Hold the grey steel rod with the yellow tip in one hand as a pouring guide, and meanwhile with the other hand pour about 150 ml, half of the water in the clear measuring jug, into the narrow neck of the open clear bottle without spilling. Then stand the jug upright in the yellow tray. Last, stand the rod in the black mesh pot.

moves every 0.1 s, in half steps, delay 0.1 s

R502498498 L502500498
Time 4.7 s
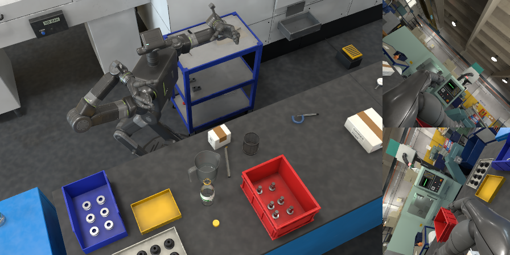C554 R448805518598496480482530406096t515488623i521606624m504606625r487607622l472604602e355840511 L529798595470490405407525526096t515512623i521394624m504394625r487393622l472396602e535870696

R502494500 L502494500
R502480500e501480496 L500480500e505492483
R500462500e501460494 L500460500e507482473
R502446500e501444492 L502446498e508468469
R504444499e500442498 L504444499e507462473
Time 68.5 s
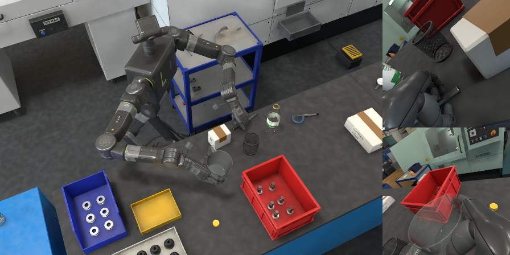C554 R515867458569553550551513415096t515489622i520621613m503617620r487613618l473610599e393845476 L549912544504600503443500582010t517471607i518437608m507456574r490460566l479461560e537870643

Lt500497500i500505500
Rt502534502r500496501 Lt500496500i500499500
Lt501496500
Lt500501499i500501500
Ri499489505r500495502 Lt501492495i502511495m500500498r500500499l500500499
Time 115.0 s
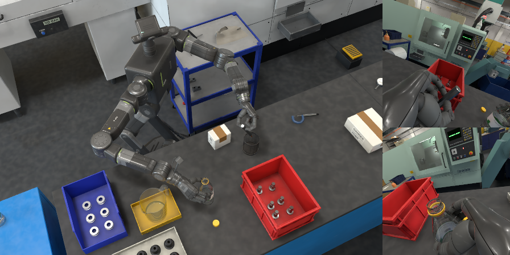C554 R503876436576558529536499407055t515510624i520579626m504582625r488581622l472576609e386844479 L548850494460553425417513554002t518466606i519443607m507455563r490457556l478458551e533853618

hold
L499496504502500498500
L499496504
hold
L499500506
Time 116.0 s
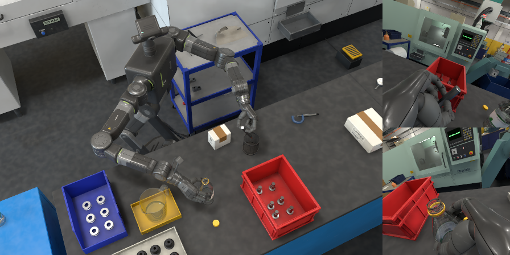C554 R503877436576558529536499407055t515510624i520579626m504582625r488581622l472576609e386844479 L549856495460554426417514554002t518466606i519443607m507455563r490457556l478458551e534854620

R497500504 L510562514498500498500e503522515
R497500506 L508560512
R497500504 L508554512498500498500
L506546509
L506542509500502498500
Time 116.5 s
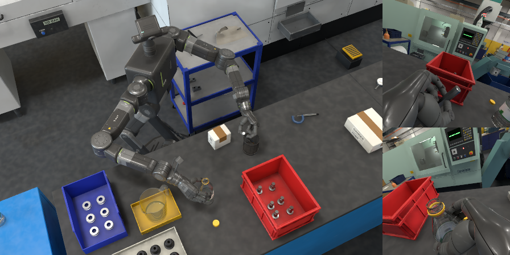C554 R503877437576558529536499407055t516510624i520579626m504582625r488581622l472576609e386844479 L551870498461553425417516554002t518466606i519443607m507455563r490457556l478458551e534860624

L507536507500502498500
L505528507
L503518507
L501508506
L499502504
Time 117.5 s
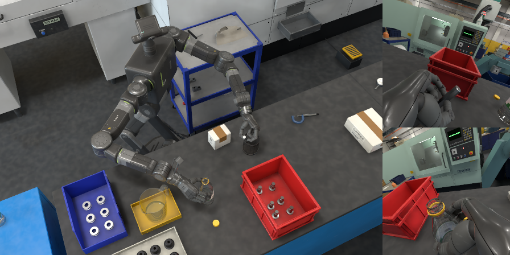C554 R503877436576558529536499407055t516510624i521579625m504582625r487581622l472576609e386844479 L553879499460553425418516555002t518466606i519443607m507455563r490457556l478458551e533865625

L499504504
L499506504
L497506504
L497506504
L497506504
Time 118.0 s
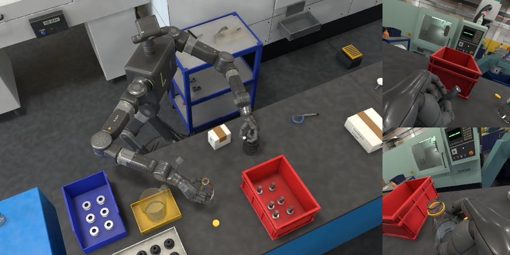C554 R503877437576558529536499407055t516510624i521579625m504582625r487581622l472576609e386844479 L553881499460553425418516555002t518466606i519443607m507455563r490457556l478458551e533866625

L499506504
Rt498518498r501497500 L500506502
hold
hold
R499496504 L499496504
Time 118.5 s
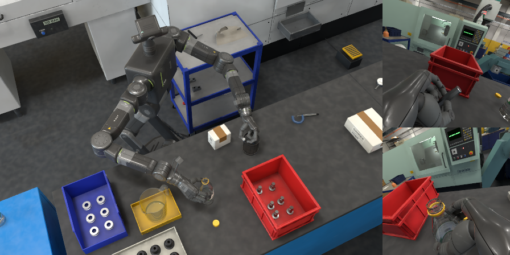C554 R503877437576558529536499407055t515510624i521579625m504582625r488581622l472576609e386844479 L553883499460553425418516555002t518466606i519443607m507455563r490457556l478458551e533867625

hold
hold
hold
hold
hold
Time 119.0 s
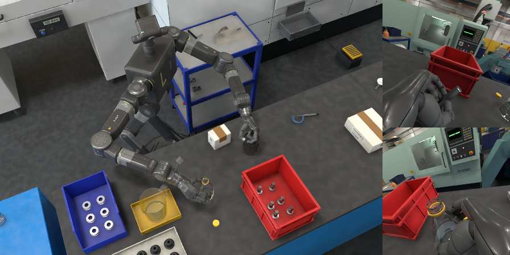C554 R503877437576558529536499407055t515510624i521579625m504582625r488581622l472576609e386844479 L553883499460554425418516555002t518466606i519443607m507455563r490457556l478458551e533867625

R499498504t499513499i500493499m500496499r500498500 Lt501485493i503516489
Rt500504500i500498500m500499500r500499500 Lt500496498i501505497
Rt500499500i500501500m500501500r500501500l500501500 Lt500501500i499500500
Rt500499500i500501500m500502500r500502500l500502500 Lt500501500i499499500
Rt500499500i500502500m500502500r500502500l500503500 L498498502t500502500i500499500
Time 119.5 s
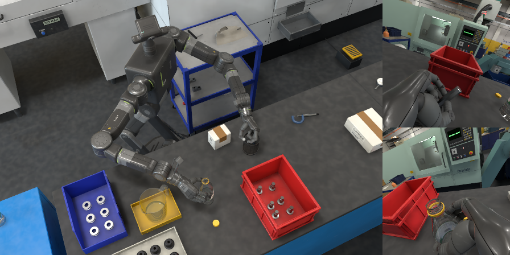C554 R503877437576558529536499407058t515508624i521580625m504583625r488582622l472577609e387844479 L553882499460554425418516555004t518467606i518441608m507455563r490457556l478458551e533867625

Rt500498500i500502500m500503500r500503500l500503500 Lt500503500i500499499
Rt500495500i500509500m500506500r500507500l500508500 Lt500506500i500493499m500501502r500501502l500501501
Rt500490500i500513500m500511500r500512500l501514498 Lt499512500i499486499m500501506r500501504l500502504
Rt500487500i500516500m500514500r500515500l501516496 Li498488500m500502507l501503504
Rt500489500i500513500m500512500r500513500l500512496 Lt499505500m499500506r500501506l501501505
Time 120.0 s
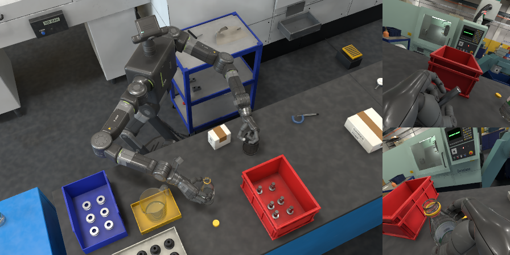C554 R503877436576558529536499407078t515500625i521593626m504593625r487593622l472591608e387844479 L553883499460554425418516555019t518477606i518430607m507457567r490459559l478460553e533867625

Lm499500505
Rl500504498 Lr500501505l501500503
R497496504 L499496504m500500502r500500502l500500502
R492492501l500502499 L501492508r500500502l500500502
R486486499 L504486513
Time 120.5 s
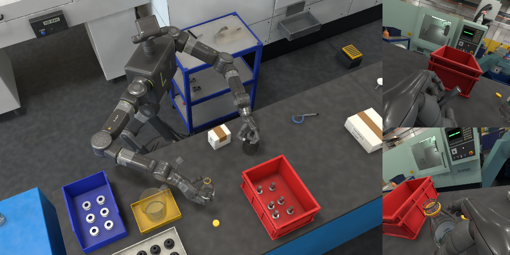C554 R503877436576558529536499407096t515492624i521603625m504602625r487603622l472601604e386844479 L553883499460554425418516555023t517480606i516426607m506457573r490460565l478461558e533867625

R476476496 L507478520m500500501
R467470494 L510472524498500500500
R459466490 L511466528
R457464488 L510464532
R456456486 L513458539
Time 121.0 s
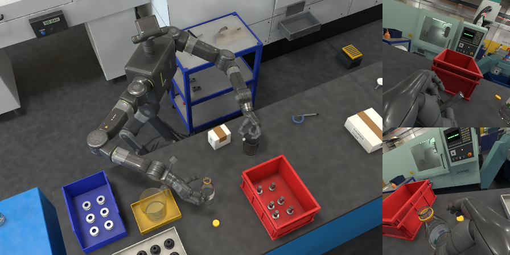C554 R496871434576558529536499407096t515492624i521603625m504602625r487603622l472602604e382844481 L555877503461553425418517555023t517480606i516426607m506457574r490460566l478461559e535866629

R455446488 L516454548
R454432487 L518446558
R453426489 L517442564
R454424487 L517444564500500500500e517474552
R457428488 L514448557e514474545
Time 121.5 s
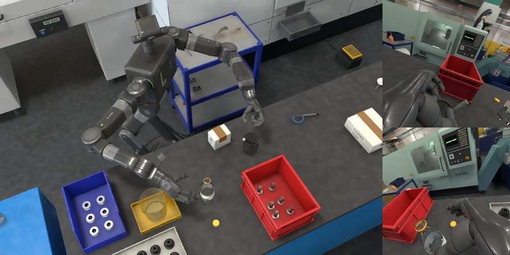C554 R485857430576558529536499407096t515492624i521603625m504602625r487603622l472602604e377844484 L559865516461553425418517555023t517480606i516426607m506457574r490460566l478461559e539862639

R467444490 L510460545e510478534
R479462494 L506472532
R490480498
hold
hold
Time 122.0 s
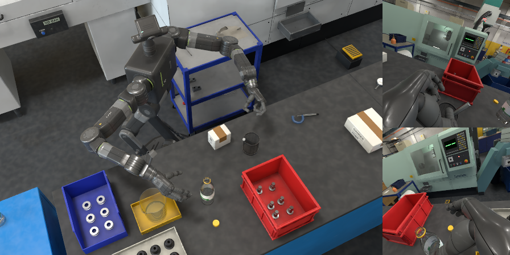C554 R479848428576558529536499407096t515492624i521603625m504602625r487603622l472602604e376844485 L561858523461553425418517555023t517480606i516426607m506457574r490460566l478461559e541857648

R499498504
hold
hold
L501498504
L504500503
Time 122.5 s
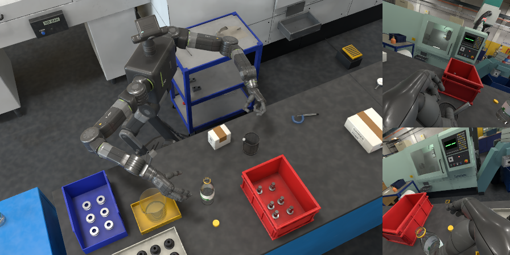C554 R479848428576558529536499407096t515492624i521603625m504602625r487603622l472602604e375844485 L561858523461553425418517555023t517480606i516426607m506457574r490460566l478461559e541857648

hold
L500498502
hold
hold
hold
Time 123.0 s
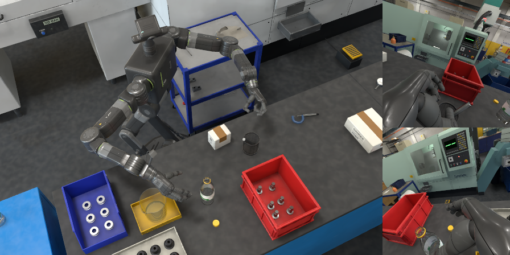C554 R479848428576558529536499407096t515492624i521603625m504602625r487603622l472602604e375844485 L562859523461553425418517555023t517480606i516426607m506457574r490460566l478461559e541857648

hold
hold
hold
hold
hold
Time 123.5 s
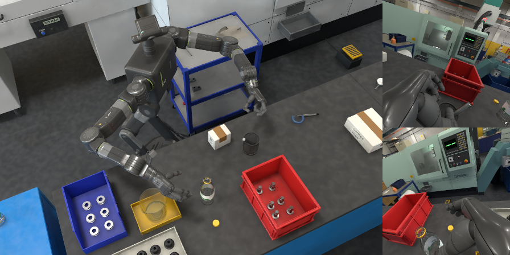C554 R479848428576558529536499407096t515492624i521603625m504602625r487603622l472602604e375844485 L562858523461553425418517555023t517480606i516426607m506457574r490460566l478461559e541857648

hold
hold
hold
hold
hold
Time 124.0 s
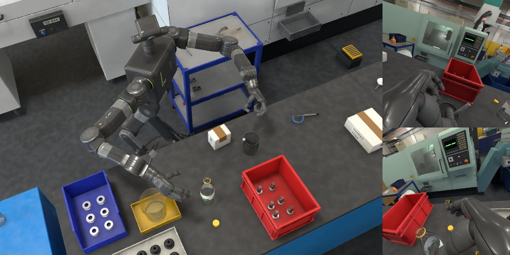C554 R479848428576558529536499407096t515492624i521603625m504602625r487603622l472602604e375844485 L562858523461553425418517555023t517480606i516426607m506457574r490460566l478461559e541857648

hold
hold
hold
hold
hold
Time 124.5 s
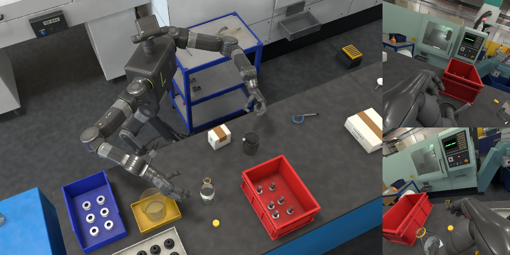C554 R479848428576558529536499407096t515492624i521603625m504602625r487603622l472602604e375844485 L562858523461553425418517555023t517480606i516426607m506457574r490460566l478461559e541857648

done
